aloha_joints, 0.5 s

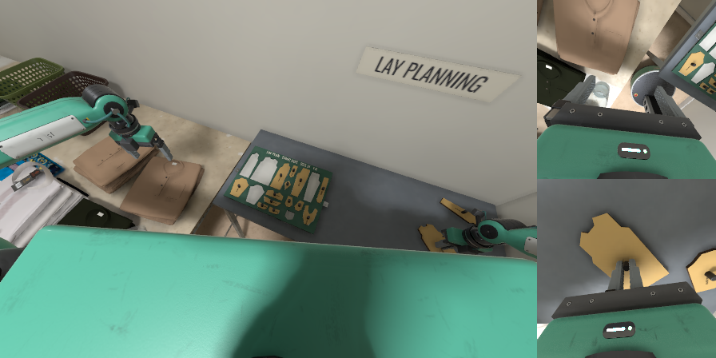R joints 66 92 -117 95 85 -39 19, 305 -652 21, 1 0 -100, -24 -97 0, 11. L joints 69 77 -77 113 -97 85 -144, 485 437 250, 0 0 -100, 0 -100 0, 110. Torso joints 818. Base. Camera 121 4 744, 52 4 -86, 7 -100 0
[1.200, 1.348, -1.337, 1.973, -1.696, 1.483, -2.520, 1.00, 1.144, 1.609, -2.036, 1.657, 1.487, -0.674, 0.332, 0.10, 0.818, 0.000, 0.000, 0.000]

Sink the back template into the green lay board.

[1.200, 1.347, -1.338, 1.971, -1.696, 1.483, -2.520, 1.00, 1.175, 1.669, -1.947, 1.790, 1.409, -0.805, 0.452, 0.00, 0.818, 0.000, 0.000, 0.000]
